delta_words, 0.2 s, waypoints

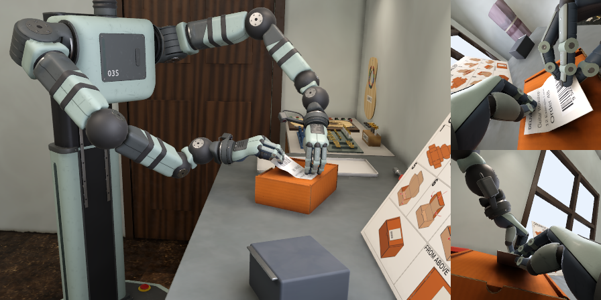R 139 285 1053, 88 46 6, 41 -71 -57, 0, tips 12 33 104, 20 41 105, 4 48 103, -11 50 101. L 210 308 1019, -7 99 -14, 5 15 99, 0, tips 12 -39 103, 18 -42 105, 3 -39 103, -11 -42 102. Base. Camera 390, 0 25 97, 100 -1 0

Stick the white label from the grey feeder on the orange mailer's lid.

R right 1 tipaway 0t501498500i501503501m500503500r500503500 L down 9 away 3 tipaway 1t504484492i498513494m500503499r500500500
